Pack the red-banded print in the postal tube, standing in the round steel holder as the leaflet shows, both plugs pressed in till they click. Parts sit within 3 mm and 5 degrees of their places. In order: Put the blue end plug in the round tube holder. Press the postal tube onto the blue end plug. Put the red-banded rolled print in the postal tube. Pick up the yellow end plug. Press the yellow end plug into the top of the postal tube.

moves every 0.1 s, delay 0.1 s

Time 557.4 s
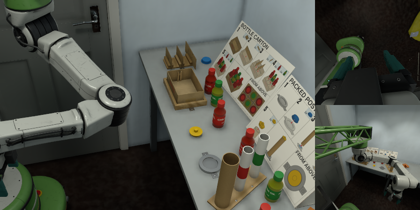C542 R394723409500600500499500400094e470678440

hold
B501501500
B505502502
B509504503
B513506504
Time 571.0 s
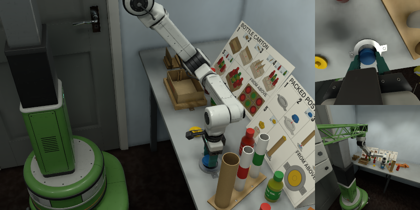C542 R553786480500600500520500402047e543728563

hold
hold
hold
R502499500
hold
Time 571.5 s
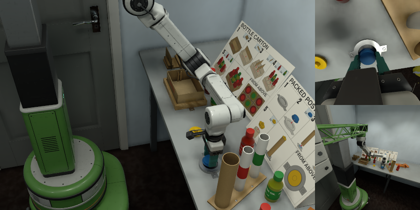C542 R554786480500600500521500402047e543728563

hold
hold
R501503501
R502507501
R502507500
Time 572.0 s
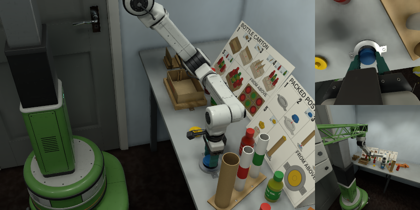C542 R554786480500600500521500402047e543728563

R500506500
R500504500
R500503500500500500517
hold
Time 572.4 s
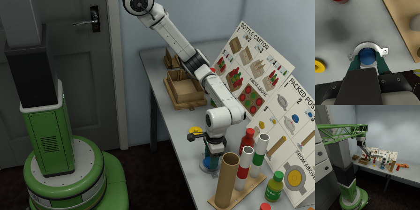C542 R555789480500600500521500402047e542728563

hold
hold
hold
hold
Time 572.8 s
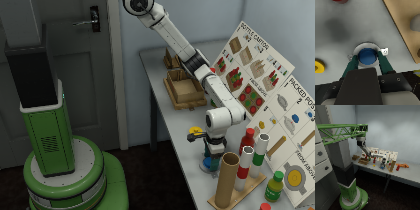C542 R555789480500600500520500402064e542728563

R500500500
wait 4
R499500500
hold
R499500500
hold
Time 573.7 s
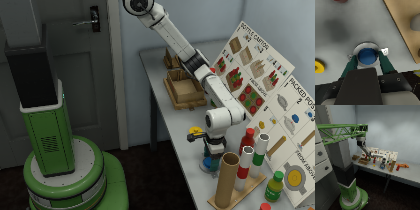C542 R554790480500600500520500402064e542728563

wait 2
R500482498
R500464496500500500510
R501452491e517484492
R502448487e521480485
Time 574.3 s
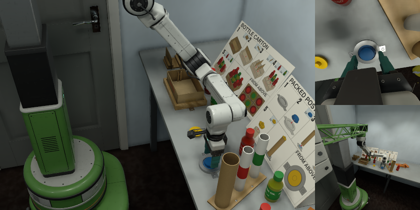C542 R554782479500600500521500402064e544727562

R503446484e523477481
R502447482e529467480
R502447481e534454479
R503447481e534447479
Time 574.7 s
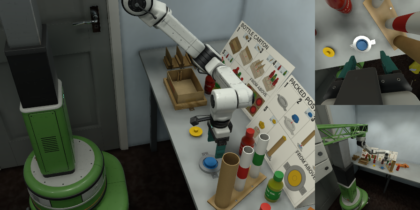C542 R555759473500600500520500402074e555716555

R503449478e530443477
R503451475e524443474
R504455468e513453468
R505462461e502465461
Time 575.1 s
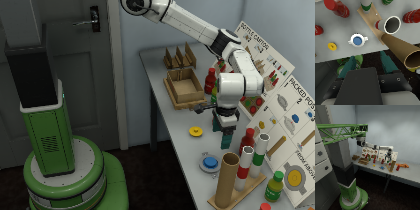C542 R557734462500600500521500402074e568687540

R506476454e493475456
R507490451e487482454
R505502456e485489461
R504508467
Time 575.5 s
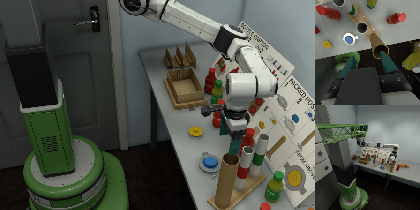C542 R559726444499600501521501402074e565679525

R503507482
hold
R501501500
hold
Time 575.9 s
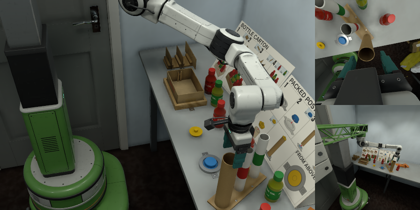C542 R560728435499600500521500402074e561678517

hold
hold
R500510502
R500519504
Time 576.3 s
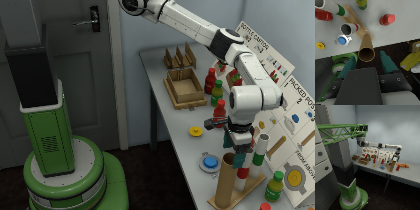C542 R560728435500600500520500402074e561678517

R499525503
R500524501500500499460
R500520501500500499460
R500514500500500500460
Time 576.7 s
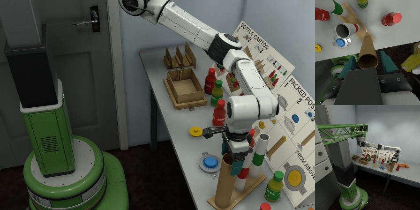C542 R560740436500600500520500402074e560684519

R500507500
R499502500500500500460
R500500500500500500460
R500500500500500500490
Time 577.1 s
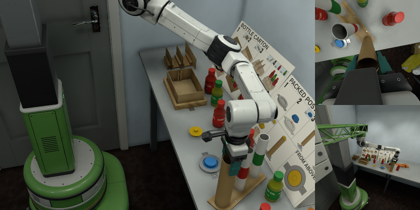C542 R560742436500600500521500402054e560685519

R500500500500500500490
R500500500500500500490
R500500500500500500490
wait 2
R500488500
R500475500e505486501
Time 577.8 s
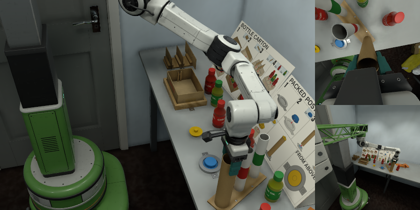C542 R560741436500600501521501402053e560685519

R500464500e506480500
R499463504e507481503
R497475520
R495491538
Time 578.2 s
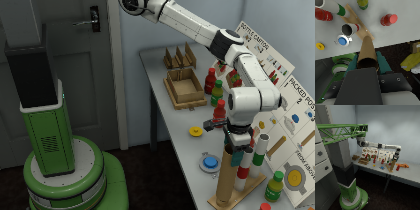C542 R560728437500600500521500402053e562678519

R494501547
R493504549e515509546
R493507549e514503547
R494508549e511502546
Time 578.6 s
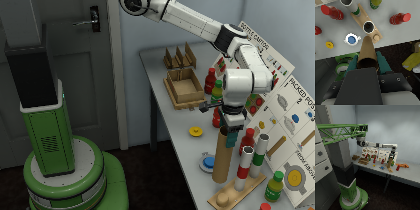C542 R558727455501600500520499402053e569682536

R493509548e510498546
R493510545e507499544
R495514533e502505533
R497516519
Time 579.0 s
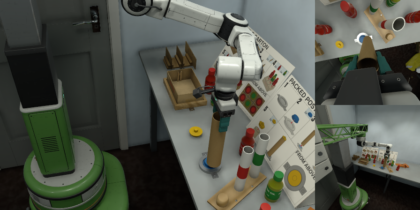C542 R555731475501600500520500402053e573682556

R499511508
hold
hold
hold
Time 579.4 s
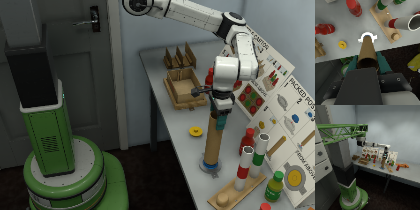C542 R555735481500600500521500402053e572685561

R500501500
R500504500
R500506500
R500507500
R499508500
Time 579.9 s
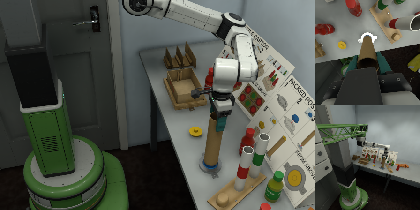C542 R555737480500600500521500402053e572686561

R499508500
R500509500
R500510500
R500510500
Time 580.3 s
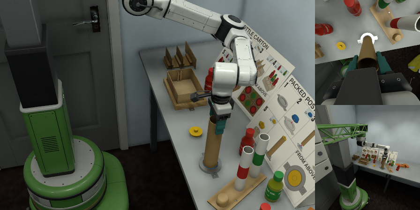C542 R555741480500600500521500402053e571688561

R500513500
R500513500
R500512501
R500507501
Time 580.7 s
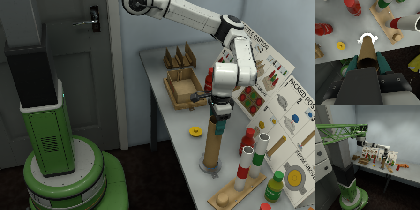C542 R555741480500600501521501402053e571688561

R500502501
R500495500
R500490500e503492500
R500490500
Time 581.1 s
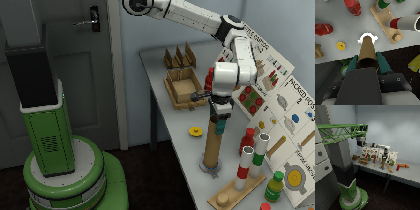C542 R555740480500600500521500402053e571688561

R500494500
hold
hold
hold
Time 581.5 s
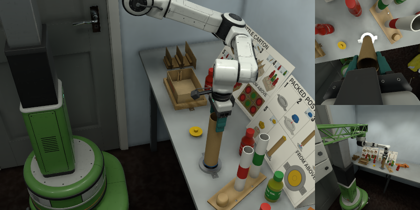C542 R555738480500600500521500402053e572686561

R499502500
R499504500
R499505500
R499505500
R500505500
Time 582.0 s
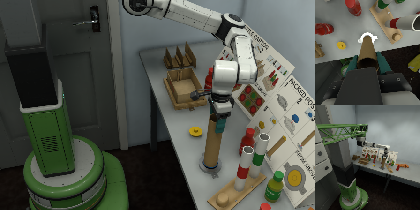C542 R555739480500600500521500402053e572687561

R500504500500500500519
hold
hold
R500500500
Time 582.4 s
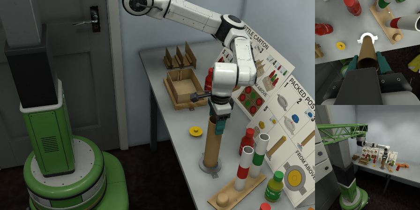C542 R554741480500600500521500402055e571688561

hold
hold
hold
hold
R500488500
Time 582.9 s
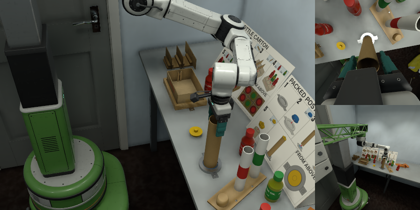C542 R554741480500600500520500402072e571688561

R500476500
R500466500e506481498
R501464497500500500478e508473495
R512474485e506475485
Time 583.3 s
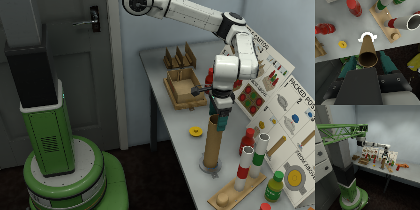C542 R555732480500600500521500402072e573683560

R523488470e502485476
R529503463e498493469
R531513462e496497469
R532518462e494499468
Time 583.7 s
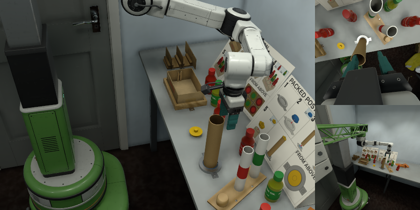C542 R563726470500600501521501402055e574676551

R530519463
R525516469
R519513477
R511507487
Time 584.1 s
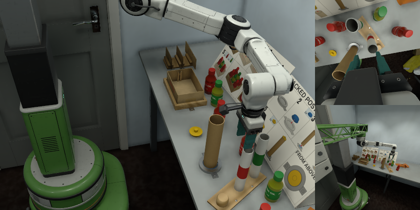C542 R576734453499600501521501402050e570676534

hold
R501500500
hold
R500502501
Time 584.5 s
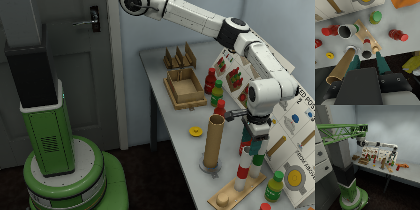C542 R578735451500600500521500402050e569676533

R500507502
R500513502
R500513502
R500509501499501500497
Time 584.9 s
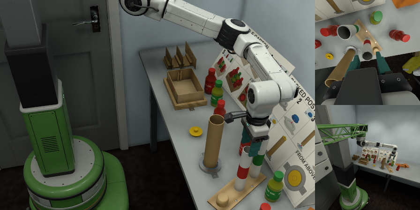C542 R578738452500600500521500402050e569678534

R500505500499501500496
R500502500500500500500
hold
R500500500500500500497
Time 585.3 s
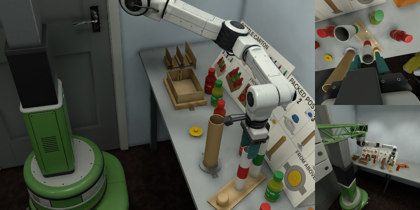C542 R578741452500600500520500402046e569679534

hold
R500500500500500500497
hold
R499499500500500500497
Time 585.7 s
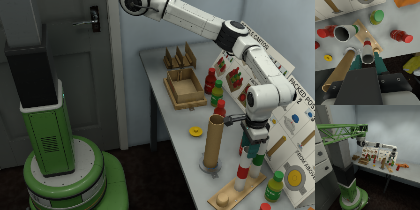C542 R578741452500600500520500402040e569680534

hold
R500500500500500500497
hold
R500498500
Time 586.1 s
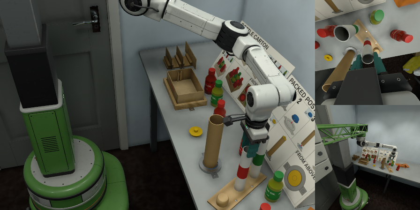C542 R578741452500600500520500402036e569679534

R500489500
R500479500e504486501
R500469500
R499463501
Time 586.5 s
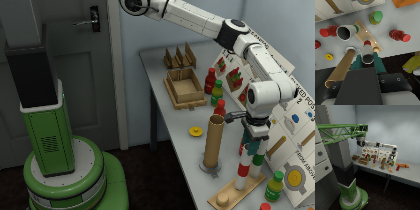C542 R578735452500600500520500402035e570675534

R496458504
R493455509
R489454512e506478509
R488455514e506476511
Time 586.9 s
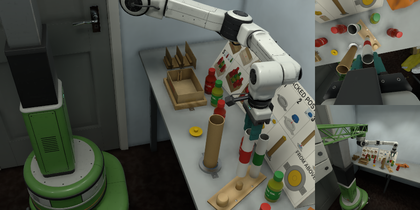C542 R577719454500600500520500402035e572669536

R487455515e505476511
R487456516e505469513
R486456517
R485457518e502457517
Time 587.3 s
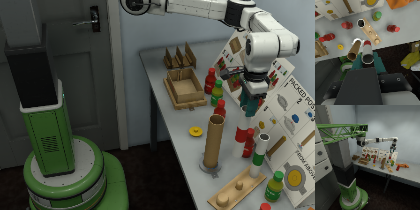C542 R571697461501600499520499402035e575654543

R484458519e500451520
R482461523e498457521
R478470526e497464524
R476480529e498475527
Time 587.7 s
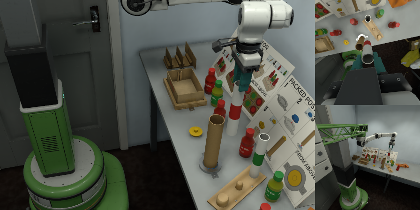C542 R564681469501600500520499402035e574639549

R478493526e500490523
R483505520
R491506511
hold
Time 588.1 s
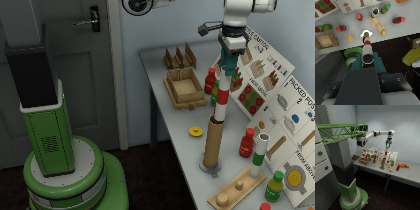C542 R555677480500600500520500402035e574633559

hold
hold
R499506499
R498512499
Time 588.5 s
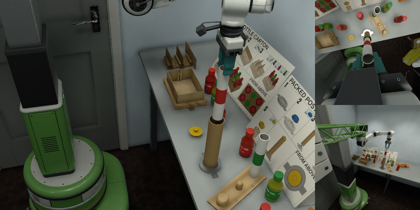C542 R555678481500600500520500402035e574633560

R499517499
R499520499
R500530500
R500539500e503519501
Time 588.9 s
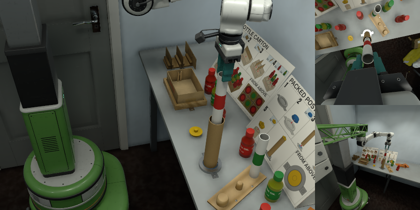C542 R554687480500600500520500402035e576640560

R500545500
R500546500
R500548500
R500548500e501524499
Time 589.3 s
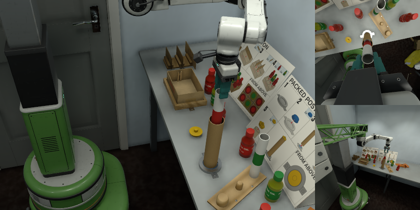C542 R554706480500600500520500402035e577651560

R499546500
R500542500
R500534500
R500524500500500500513
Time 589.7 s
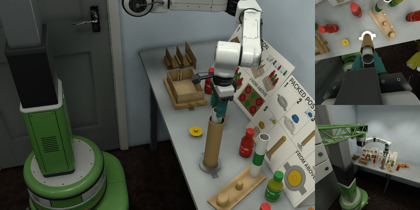C542 R554724480500600500520500402035e577659559

R500512500
hold
hold
hold
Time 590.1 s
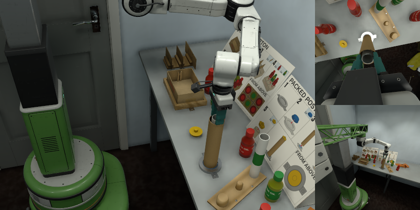C542 R554731480500600500520500402035e577663559

hold
hold
hold
R497493511500500500490
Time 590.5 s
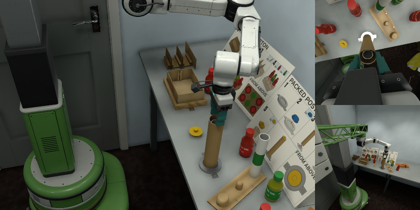C542 R554730480500600500520500402048e577663559

R494488524e501490523
R491492538e500491536
R489501546e498496544
R489514547
